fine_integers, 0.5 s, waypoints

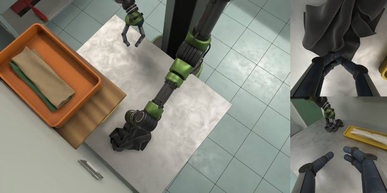R 312 -39 1008, 69 47 -54, 57 -82 0, 24, tips 0 -21 145, 12 20 146, -12 20 147. L 583 219 859, -1 4 -100, 19 -98 -4, 0, tips 0 0 144, 12 0 146, -12 0 146. Base. Camera 726 415 2141, -21 -19 -96, -66 75 0
31249,-3875,100788,-24214,-7561,-13206,2395,0,-2101,14513,1152,1993,14631,-1151,2013,14678,58255,21905,85882,-30843,-2907,96,0,0,48,14360,1151,21,14596,-1151,11,14586,0,0,0

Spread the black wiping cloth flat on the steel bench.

31280,-3878,100769,-24214,-7559,-13203,2385,0,-2127,14520,1151,2054,14633,-1152,1929,14625,58336,21919,86207,-30843,-2916,114,0,0,362,14486,1152,-247,14579,-1151,-253,14566,-14,0,0
